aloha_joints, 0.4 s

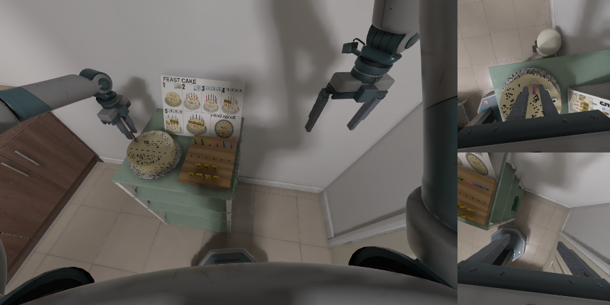R joints 141 -16 145 122 -129 -44 -63, 491 -347 333, -1 0 -100, 0 -100 0, 128. L joints 83 49 -97 77 88 -77 107, 682 413 137, 0 0 -100, 98 -22 0, 28. Torso joints 858. Base. Camera 130 -2 713, 59 -4 -81, -6 -100 0
[1.456, 0.854, -1.694, 1.352, 1.536, -1.348, 1.860, 0.22, 2.463, -0.283, 2.522, 2.121, -2.250, -0.771, -1.102, 1.00, 0.858, 0.000, 0.000, 0.000]

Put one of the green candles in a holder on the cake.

[1.514, 0.854, -1.696, 1.383, 1.559, -1.397, 1.885, 0.22, 2.462, -0.282, 2.523, 2.121, -2.248, -0.769, -1.104, 1.00, 0.859, 0.000, 0.000, 0.000]
